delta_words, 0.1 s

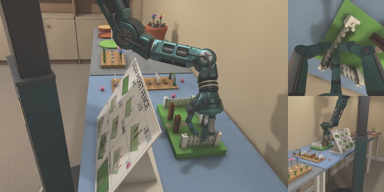R 218 481 577, -1 100 -8, -17 8 98, 17, tips 0 -19 152, 13 8 150, -13 8 151. Base. Camera 559, 3 51 86, 100 -5 0

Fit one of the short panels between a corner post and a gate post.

R left 7 up 32 near 10 cw 1 open 16t500493500i508504501m492505501 B500500500
